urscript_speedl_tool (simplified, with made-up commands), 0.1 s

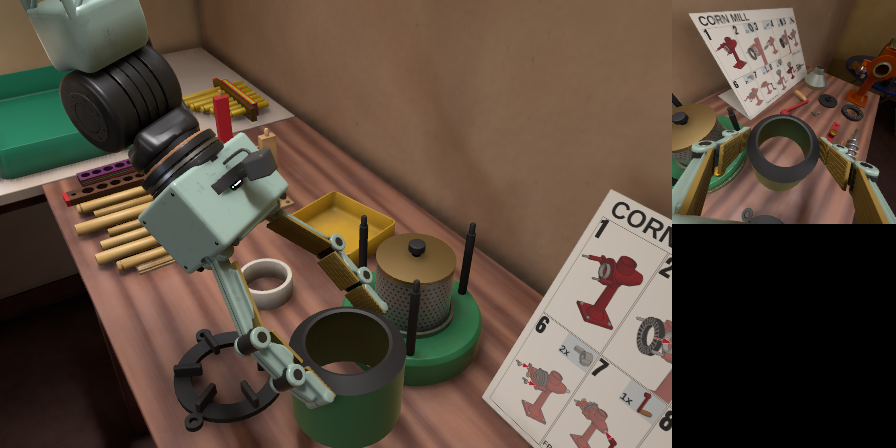R 6 468 437, 64 70 -31, -44 0 -90, 125. Camera 1397, 0 58 82, 100 0 0

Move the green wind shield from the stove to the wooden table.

speedl(in_tool([-0.062, 0.003, 0.057, 0.00, 0.00, 0.00]), a=5)
rq_move(86)
